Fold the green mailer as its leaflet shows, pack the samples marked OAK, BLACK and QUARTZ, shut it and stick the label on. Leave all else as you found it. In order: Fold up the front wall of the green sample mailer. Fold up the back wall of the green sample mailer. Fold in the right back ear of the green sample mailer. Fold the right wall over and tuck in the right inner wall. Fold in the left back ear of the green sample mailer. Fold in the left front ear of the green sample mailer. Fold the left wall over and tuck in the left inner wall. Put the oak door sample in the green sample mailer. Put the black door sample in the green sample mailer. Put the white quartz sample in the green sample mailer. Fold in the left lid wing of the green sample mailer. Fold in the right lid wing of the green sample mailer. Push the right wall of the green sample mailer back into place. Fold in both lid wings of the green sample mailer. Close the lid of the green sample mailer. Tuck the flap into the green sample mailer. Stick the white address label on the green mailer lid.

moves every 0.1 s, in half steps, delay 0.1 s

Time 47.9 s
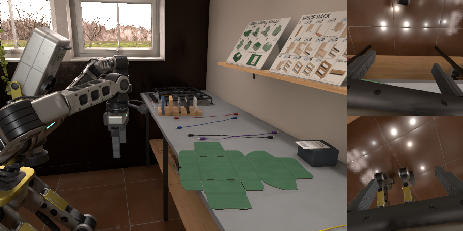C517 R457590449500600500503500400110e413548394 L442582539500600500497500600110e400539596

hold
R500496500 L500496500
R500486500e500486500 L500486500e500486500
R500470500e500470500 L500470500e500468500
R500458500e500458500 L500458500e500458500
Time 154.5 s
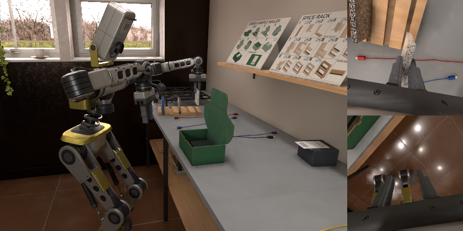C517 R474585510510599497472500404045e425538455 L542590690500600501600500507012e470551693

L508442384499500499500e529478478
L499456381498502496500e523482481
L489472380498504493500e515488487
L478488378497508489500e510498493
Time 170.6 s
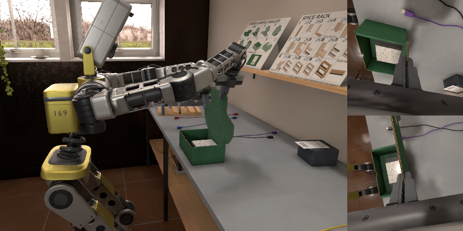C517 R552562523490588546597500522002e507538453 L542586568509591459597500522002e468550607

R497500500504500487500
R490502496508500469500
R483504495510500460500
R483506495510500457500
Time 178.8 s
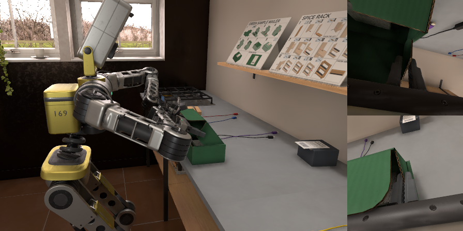C517 R533597505589542518519503402002e502575425 L520596552587545520477501597024e468551608

L483462561529546539507
L500464555538558541500
L514468529544566535507
L520472511548568531500e460442501
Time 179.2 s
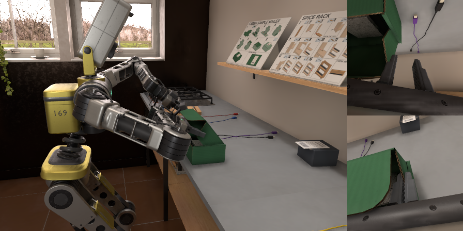C517 R533597505589542518519503402002e501575425 L517588562577564503515477596038e447538623

L523476499550570528500e488430481
L524476495552570524507e506440473
L523478496550570523500e517456470
L523480496552570524506
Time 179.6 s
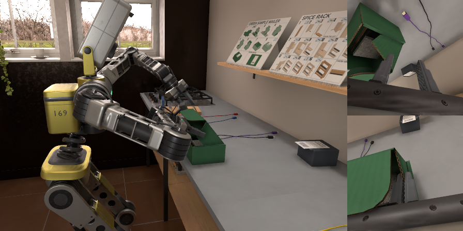C517 R533597505589542518519503402002e501575425 L522582562562578493565454561045e442525621

L528482493553576522500
L533490485553582522506
L542506473549586518500
L548522460543590516505e569510444
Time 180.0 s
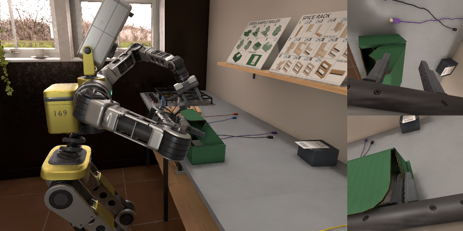C517 R533597505589542518519503402002e501575425 L529579560544590495590456496057e451520612

L552530456541594514500e572516438
L555530456540594513505e572524433
L557530457540594513500e567528426
L554530457539590512503e563532419
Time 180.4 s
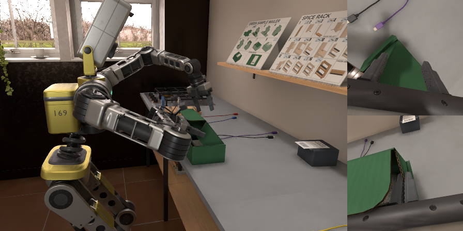C517 R533597505589542518518503402002e501575425 L541585550530595498566477428067e467523599

L550536459531576510500e553536423
L544546462523556508500e545540429
L537560466513532504500e534540441
R501506499499500504512 L529568469
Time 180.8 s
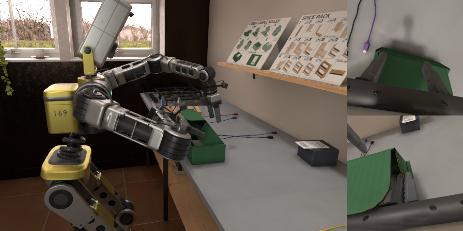C517 R533597505589542518518503402002e501575425 L551595541523597504523499403070e479531582

L519566477
R497504497500500506500 L509558484
R480486492500500506500 L501550493
R464472483502500510494 L496544496501500499500
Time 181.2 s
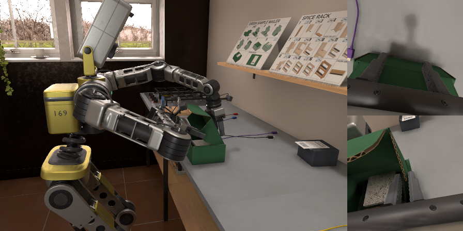C517 R532598504588544518519503402014e501575425 L554608537523597505521500402070e483540574

R474464467505498524500 L496526499
R484460455507494539494
R469446471504492545500 L501500501503500491500
R448436503500494544500e517446508 L503500503502500486500
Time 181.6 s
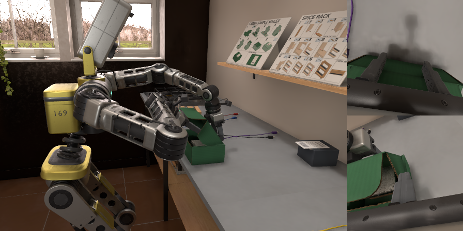C517 R526589497576561522520511403000e499570416 L554612536524597505521500402070e484543574

R443448543497496533500e539448561 L501500501502500483500
R451468575495496523500e544438596 L501500501504500484500e493476507
R462486602495498514500e539428613 L501498501504500484500e499482501
R477498612499500507500e526426612 L500502497504500484500
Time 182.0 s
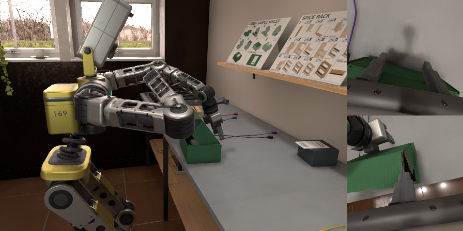C517 R514579507559577523521513403000e505558426 L555611537534594508520500402070e482540577

R492504578e512458572 L496510493501500490500
R502502530e504486523
hold
L500500500
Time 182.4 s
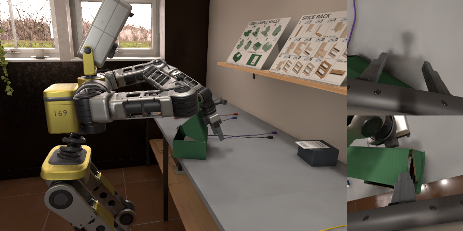C517 R512579520558578523520514403000e508547442 L554612537538592508520500402070e482538578

R499502499
R480498486e497488497
R458498474499504499513e494462497
R443520479494516495500e494438533
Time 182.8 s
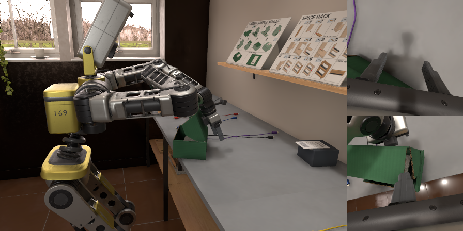C517 R509579518558578523520514403000e508546442 L554612537539592508520500402070e482538578

R440548493490528490512e490430587
R455564504487534488500e487444614
R476574508487534488509e481466617
R503582511488532492500e478484600
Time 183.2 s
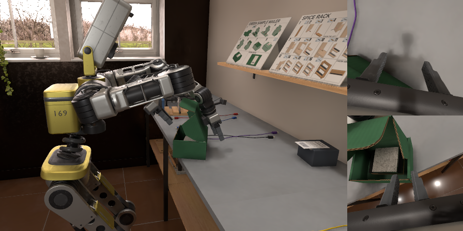C517 R498590517567574504500505400033e506533457 L554612537539592508521500402070e482538578

R525580515491528492500e485508574
R520550511496516496500
R507516504
hold
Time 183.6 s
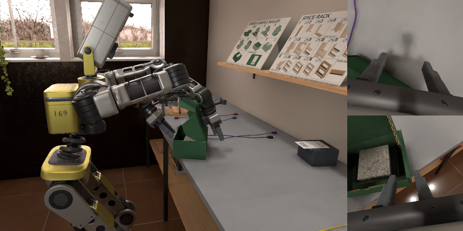C517 R501603519570571488484500401034e502534474 L554612537539592508521500402070e482538578

R500500500500500500500
hold
R501502499
R515516495
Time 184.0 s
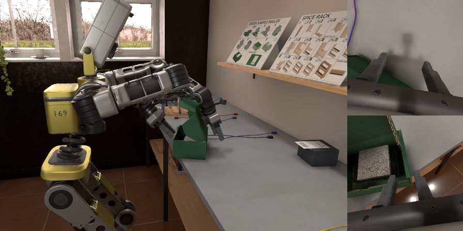C517 R501603519570570488484500401034e503534474 L554612537539592508520500402070e482538578

R529532492500500500497
R532536492
R531532493
R530528495
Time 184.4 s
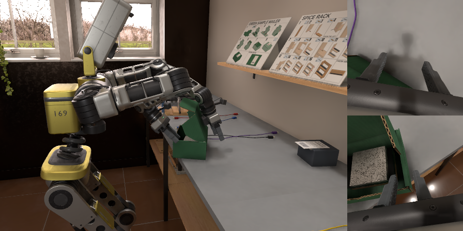C517 R507610517570571488484500401031e504537471 L554612537539592508520500402070e482538578

R524526495
R514516497
hold
hold
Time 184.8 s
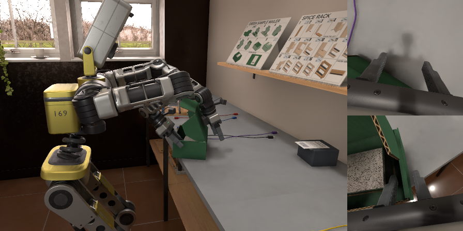C517 R511614517570570488484500401031e505540469 L554612537539592508520500402070e482538578

R499498501500500500485
hold
R500500500
hold
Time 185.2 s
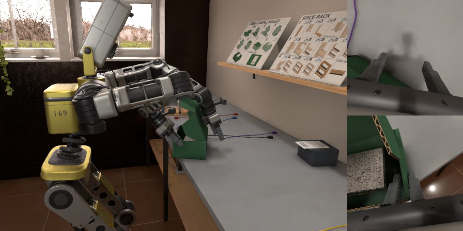C517 R511614517570570488484500401016e505540469 L554612537539592508521500402070e482538578

R500500500500500500484
hold
hold
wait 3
R510498493500494500500 L501500501500500503500
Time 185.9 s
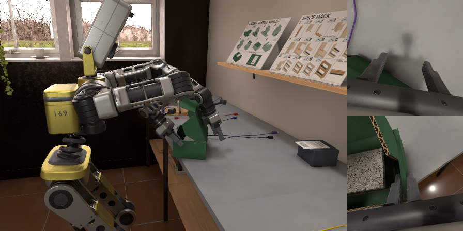C517 R511614517570570488484500401009e505540469 L554612537539592508520500402070e482538578

R521496484500490500500e503484470 L503500503500500506500
R526496478499488501500e503480462 L503500503500500506500
R526496478499488501500 L500502503500500506500
R528498477500490500500 L500502503499500507500
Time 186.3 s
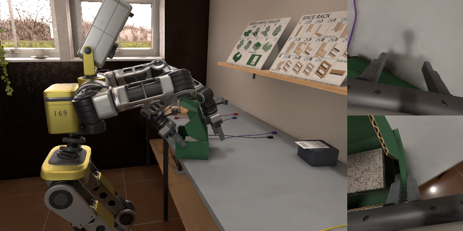C517 R515613514571570494492500400009e506537464 L555612537536593508521501402070e482539577

R529498475500492500500 L500502503499500507500
R529498475499492501500 L500500503497502506500
R530498476497492500500 L499502501497502506500
R530498476499494499500 L499502501499500507500
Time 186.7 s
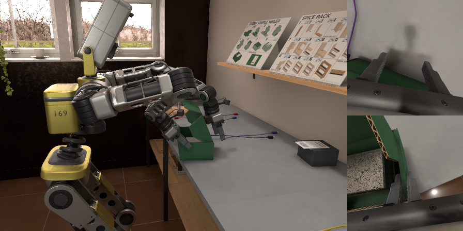C517 R520613510571571503504501400009e506535454 L556612537531595508521501402070e483541575

R532498475499494499500 L497502500499500507500
R533498476499494499500 L496502499497502506500
R533498476499494499500 L496502499497502506500
R535500475499496499500 L496502499497500506500
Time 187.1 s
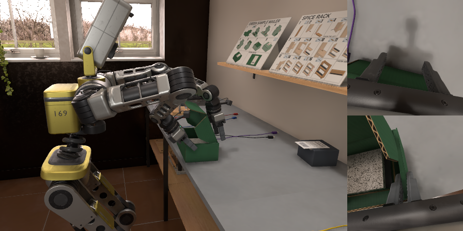C517 R525614507570571511516501401009e506534444 L555612537525597506521501402070e484543574

R533502476499498499500e497514459 L494502497497500503500
R526500484497502500500e500518467 L494502497499502501500
R518500487e501510493
hold
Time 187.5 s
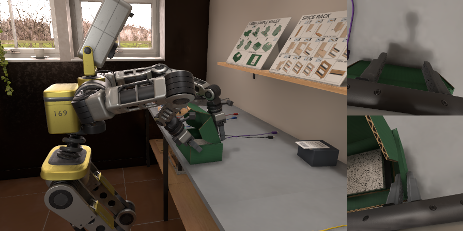C517 R529614504568571518525501403009e505536434 L555612537521598505522500402070e484544573

hold
L506480505499502507500
L513452512496502516500
L506426522493498513500
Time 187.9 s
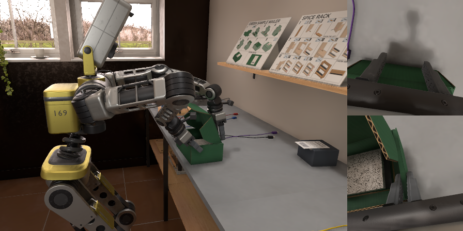C517 R530614503568571517524501403009e505536434 L555611537518598505522501402070e484544571

L491410536493490507494
L478412556489466500500e479444560
R499500501500500500521 L470426567483442498492e462444587
L464438579479424494500e451450602
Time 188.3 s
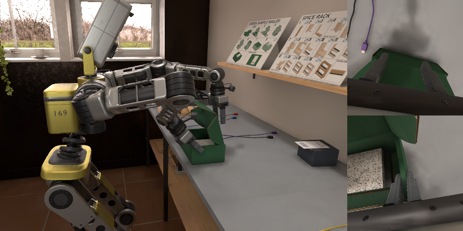C517 R531614502569571515521500402009e505536435 L554593545512599500533496406064e482537576

L461442582477416492494e439456602
L459448579474414492500e432462595
R499496499 L460454569473414491497e428470586
R484482496 L456468547470416488500e426478579
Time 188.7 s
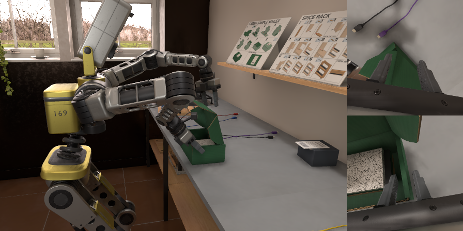C517 R531614503569571515521500402030e505536435 L546580562520598492580479443050e469527597

R467466494 L453484524467418485500e423484570
R460458490499500499503 L451492509465418481500e424488560
R461454488500500497508 L451496503465418481495e427490549
R469444490 L449498502465422481500e430490539
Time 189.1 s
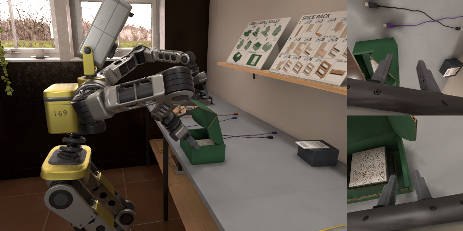C517 R525608501569571515521500402033e503532433 L536575569539591487592462507047e452523613

R477438489501500496500 L449498502465424481500e439492530
R493436496500498494500 L452500499464424483500e454504525
R513440504497494497500 L456504494464426483500e474526525
R529446510496490499500 L465512478464428483500e505544518
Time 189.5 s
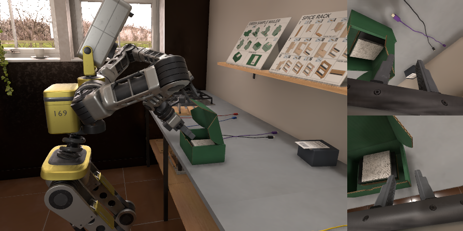C517 R520594499571568516522500402038e499524429 L525575570558581493565460565042e439522621

R539448514496488496503 L476522458461432483497e538550503
R536458512497490497500 L484528441457434482500e565556490
R519478507499494499500 L487534430456432480500e591564470
L488530437460440481500e589562460
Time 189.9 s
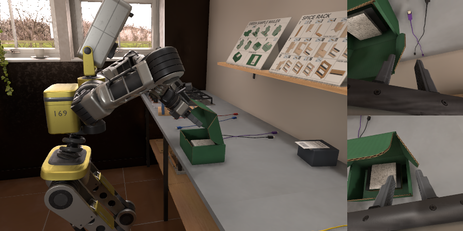C517 R527583502571568519529496404041e495519425 L519579561569572504518478596039e446532622

L493516463477466489500e552538474
Le515510490
hold
hold
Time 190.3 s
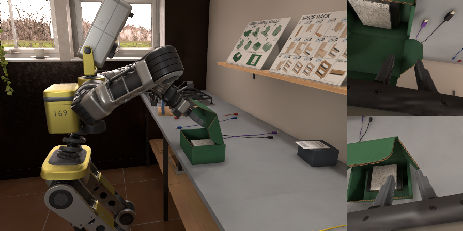C517 R528583502571567520530496405041e495519425 L517583553573568511489496599039e458541616

hold
hold
hold
L501502501
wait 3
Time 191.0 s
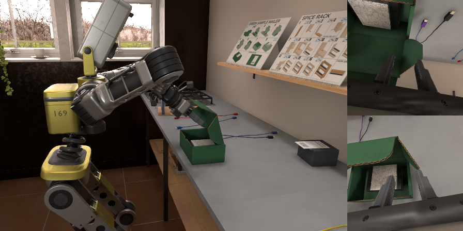C517 R528583502571567520530496405041e495519425 L517583553573568511489496599039e458541616

R511498491490480502500 L506496514507522504500
R522494482483458503500 L514492529516546509500
R526492478480450503500 L515490536519554509500
R525494477480452503497e469506446 L515492533517554511500
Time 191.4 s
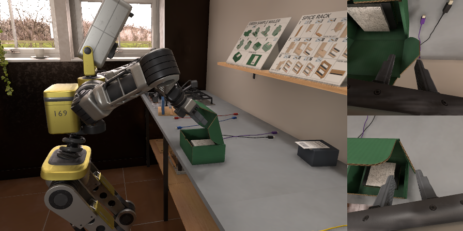C517 R531582500565570527548489413041e492520418 L519582557571571501511488599039e451541621

R525498482484456502500e475504463 L516498529516550509500
R527504489486462500496 L519504523514542508494
R530520501490476502500 L527522512510526504500
R530536515496490502494 L533536500504512501489
